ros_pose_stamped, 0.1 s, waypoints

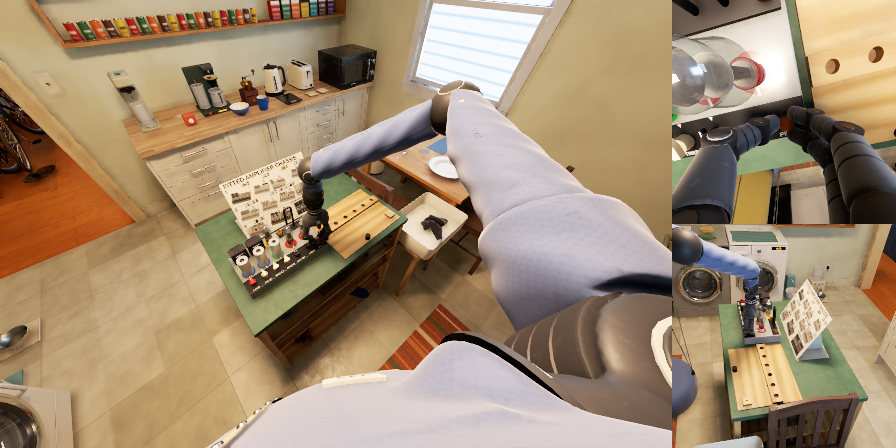R 747 -115 926, 0 0 -100, 11 -99 0, 8, tips 0 -16 176, 15 14 177, -15 15 177. Base. Head -17 49. Camera 149 -13 1723, 62 -20 -76, -29 -96 1
pose: {position: {x: 0.7469, y: -0.1145, z: 0.9261}, orientation: {x: 0.998, y: 0.055, z: -0.001, w: 0.001}}
gripper: {position: 0.0079}
thumb: {thumb_x: 0.0000, thumb_y: -0.0160, thumb_z: 0.1762}
index: {index_x: 0.0152, index_y: 0.0137, index_z: 0.1774}
middle: {middle_x: -0.0152, middle_y: 0.0150, middle_z: 0.1773}
base: {forward: 0.0000, left: 0.0000, turn_left: 0.000}
head: {pan: -0.294, tilt: 0.847}

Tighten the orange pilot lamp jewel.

pose: {position: {x: 0.7480, y: -0.1152, z: 0.9257}, orientation: {x: 0.991, y: -0.130, z: 0.000, w: 0.003}}
gripper: {position: 0.0000}
thumb: {thumb_x: 0.0000, thumb_y: -0.0020, thumb_z: 0.1702}
index: {index_x: 0.0152, index_y: 0.0041, index_z: 0.1735}
middle: {middle_x: -0.0152, middle_y: 0.0052, middle_z: 0.1734}
base: {forward: 0.0000, left: 0.0001, turn_left: 0.000}
head: {pan: -0.290, tilt: 0.846}
